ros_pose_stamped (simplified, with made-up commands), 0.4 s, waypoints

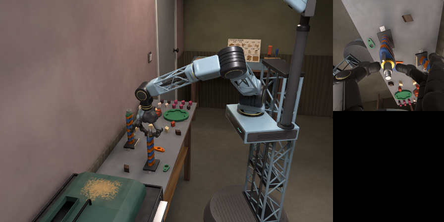R 677 94 216, -5 -14 -99, 78 -63 5, 36, tips 0 -31 158, 30 110 168, 0 28 161, -30 109 169. Base. Camera 708 1483 1017, -8 -90 -43, -99 10 -2
pose: {position: {x: 0.6773, y: 0.0936, z: 0.2160}, orientation: {x: 0.901, y: 0.427, z: -0.053, w: 0.053}}
gripper: {position: 0.0356}
thumb: {thumb_x: 0.0000, thumb_y: -0.0313, thumb_z: 0.1583}
index: {index_x: 0.0303, index_y: 0.1100, index_z: 0.1683}
middle: {middle_x: 0.0000, middle_y: 0.0276, middle_z: 0.1605}
ring: {ring_x: -0.0303, ring_y: 0.1087, ring_z: 0.1693}
base: {forward: 0.0000, left: 0.0000, turn_left: 0.000}

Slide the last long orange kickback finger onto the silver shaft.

pose: {position: {x: 0.6774, y: 0.0939, z: 0.2163}, orientation: {x: 0.901, y: 0.427, z: -0.053, w: 0.053}}
gripper: {position: 0.0467}
thumb: {thumb_x: 0.0000, thumb_y: -0.0359, thumb_z: 0.1583}
index: {index_x: 0.0303, index_y: 0.1198, index_z: 0.1608}
middle: {middle_x: 0.0000, middle_y: 0.0337, middle_z: 0.1598}
ring: {ring_x: -0.0303, ring_y: 0.1245, ring_z: 0.1575}
